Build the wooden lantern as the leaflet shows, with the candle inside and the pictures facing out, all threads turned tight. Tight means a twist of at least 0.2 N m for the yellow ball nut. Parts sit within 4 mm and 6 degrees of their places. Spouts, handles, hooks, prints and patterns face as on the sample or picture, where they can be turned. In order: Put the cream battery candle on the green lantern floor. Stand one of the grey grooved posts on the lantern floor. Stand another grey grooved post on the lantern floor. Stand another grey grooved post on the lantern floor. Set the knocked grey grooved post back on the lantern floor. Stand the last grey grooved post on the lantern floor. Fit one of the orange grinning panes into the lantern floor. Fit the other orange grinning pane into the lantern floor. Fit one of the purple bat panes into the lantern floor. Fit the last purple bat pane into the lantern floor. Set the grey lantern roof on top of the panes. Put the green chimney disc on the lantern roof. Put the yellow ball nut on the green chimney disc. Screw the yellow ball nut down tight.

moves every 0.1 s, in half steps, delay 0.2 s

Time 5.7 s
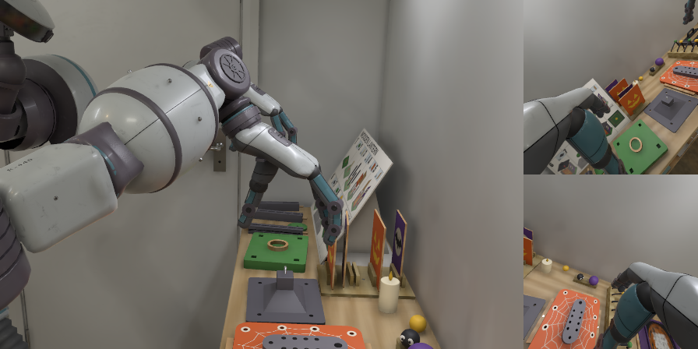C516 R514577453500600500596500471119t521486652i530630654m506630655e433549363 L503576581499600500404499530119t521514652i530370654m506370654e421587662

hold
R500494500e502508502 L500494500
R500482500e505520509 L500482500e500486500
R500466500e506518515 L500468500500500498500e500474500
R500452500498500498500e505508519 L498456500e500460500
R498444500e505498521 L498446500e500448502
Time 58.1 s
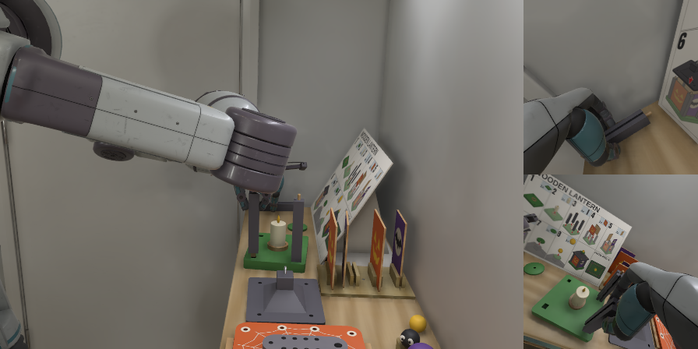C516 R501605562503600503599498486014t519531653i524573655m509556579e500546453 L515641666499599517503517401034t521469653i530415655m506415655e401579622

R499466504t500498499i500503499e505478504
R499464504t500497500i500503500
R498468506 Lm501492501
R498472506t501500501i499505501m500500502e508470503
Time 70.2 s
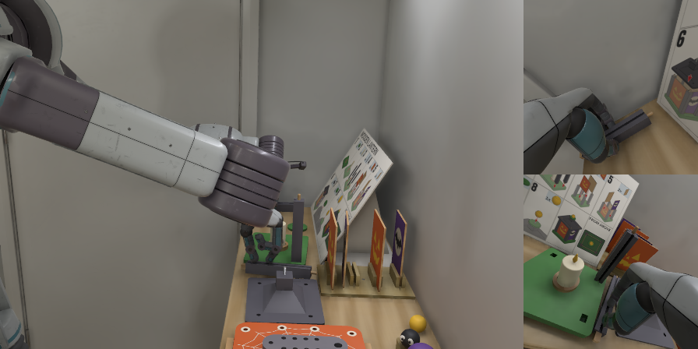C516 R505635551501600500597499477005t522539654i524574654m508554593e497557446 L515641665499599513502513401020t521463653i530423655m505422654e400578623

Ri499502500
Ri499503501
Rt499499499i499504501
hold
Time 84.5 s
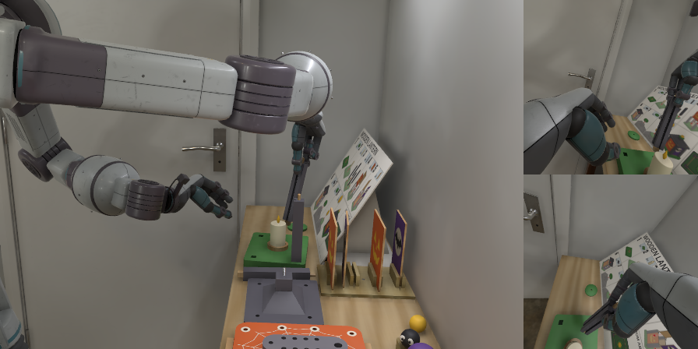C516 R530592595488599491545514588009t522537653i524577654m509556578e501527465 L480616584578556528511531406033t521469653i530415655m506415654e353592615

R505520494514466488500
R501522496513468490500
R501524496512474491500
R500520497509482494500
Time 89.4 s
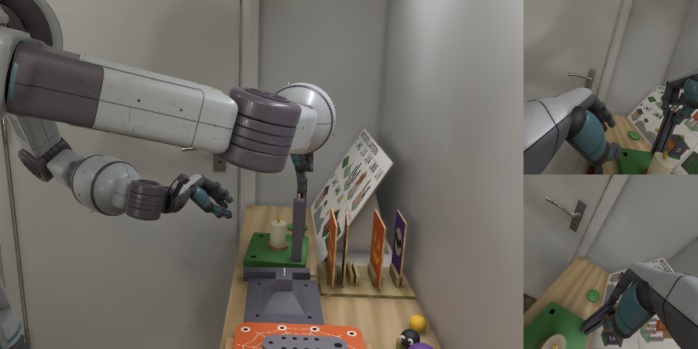C516 R531602594504600506514494599009t522537652i524577654m509556578e501538455 L480616584578556528511531406033t521469653i530415655m506415654e353592615

hold
R500510500500502500500t503519495i503481494
R500516500500504500500t503522494i503479493
R501520498500504500500
R501522498497504500500i503478493
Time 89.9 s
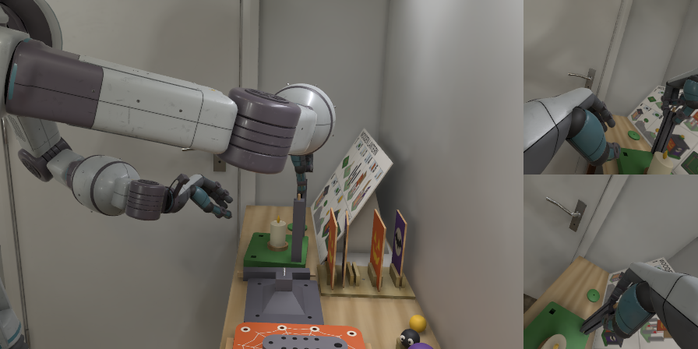C516 R531602594504600506514494599009t522537652i524577654m509556578e501539455 L480616584578556528511531406033t521469653i530415655m506415654e353592615

R503526500497504500500
R502524501500504500500
R503522500
R501522498
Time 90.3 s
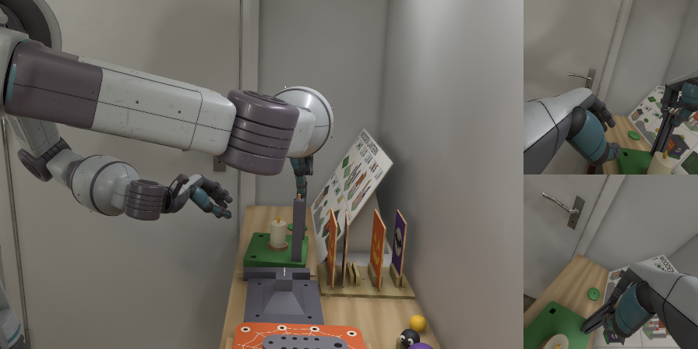C516 R531604594504600505517494598008t522537653i524577654m509555578e501540456 L480616584578556528511531406033t521469653i530415655m506415654e353592615

Rt502522493
hold
hold
R503510500t502511497i502489497 L518504479497500508500
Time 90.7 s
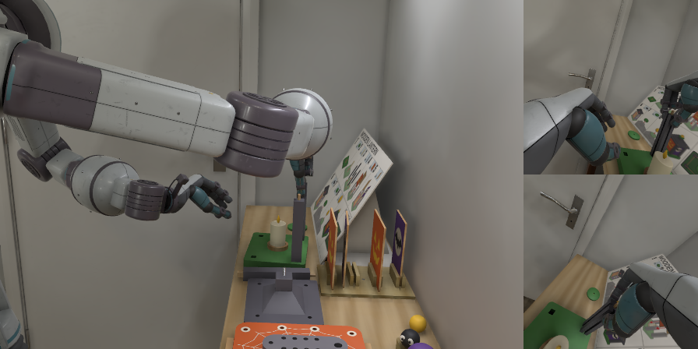C516 R531605594505600506518493598008t521538652i524577654m509555578e501540455 L479616584578556528511531406033t521469653i530415655m506415654e353592615

R501500498t501500500i500499500 L533508452495498516500
R503500500t500499500i500501500 L548506429491496526500e576568435
L558500416488496529500e598570423
R501500498t500499500 L562494411487496530500e612566414
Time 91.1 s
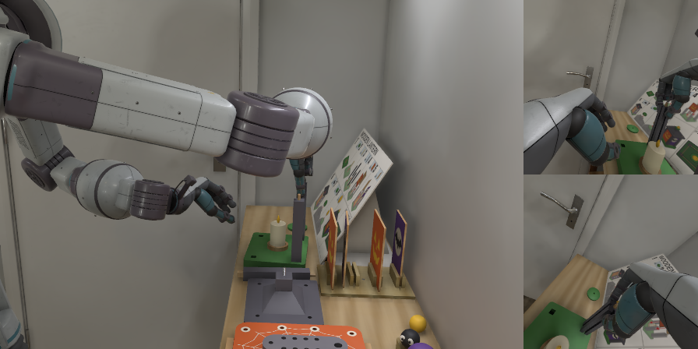C516 R531605594504600505518494598010t521536653i523578655m509555578e501540455 L483618577573563527509530405033t521469653i530415655m506415654e357597610

R500498500i500501500 L556494412487496530500e613556410
R500482500t500495500i499505500m500500501 L549494424490496527500e597546410
R500466500t500491500i498511499m500499507 L544498435490498523500e564550388
R498456499500502500500i499509500m500498509 L540506440490498523500e538558356
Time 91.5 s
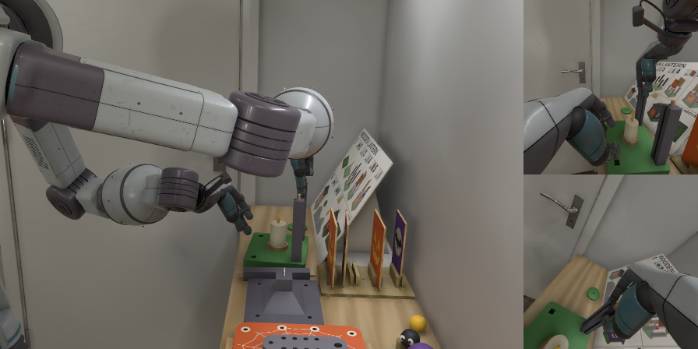C516 R531604594505600505518494598013t521534653i523580655m509555578e501540455 L495617559557579523507523403033t522469653i530415655m506415654e379611593

R500434497499508502500t500496500m500498509e509458494 L538526439488496526500e529556337
R503414490499514502500m500500507e514444488 L538546439488496529500e532542344
R514414468499524502500m500501505e520442467 L527554460490496523500e520522397
R523434442499530502500 L514550485495498514500
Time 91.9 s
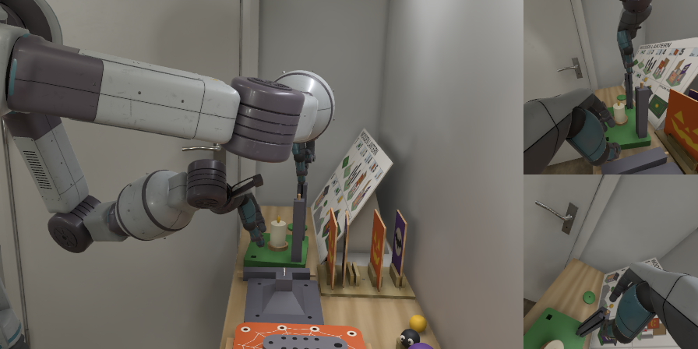C516 R531592594504600505522494597024t521527653i522589655m509553588e503534454 L503621545540590517505516401033t522469653i530415655m506415654e390622565

R533458422498534503500 L503534500498500506500
R536478412498534503500 L500514503499500502500
R540494407498532503500m500500501e510488423 L499504502
R541500406498532503500e506490425
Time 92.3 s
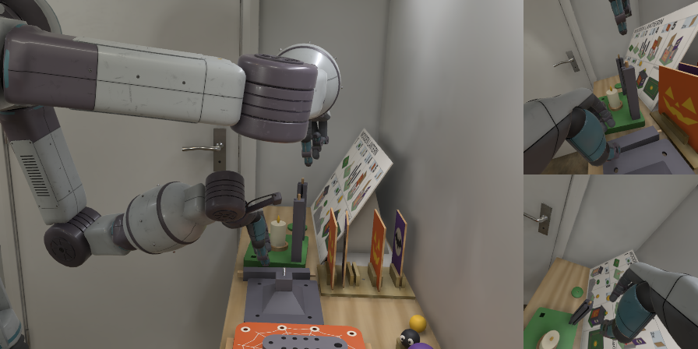C516 R537579581504600503543496590025t521527653i522590655m509554592e507524444 L506629542531594514505513401033t522469653i530415655m506415654e393625551

R542504404498532503500e502494427
R539508404498532503500e501498428
R538506406498532503500e500498430
R538504406498532503500e498498433
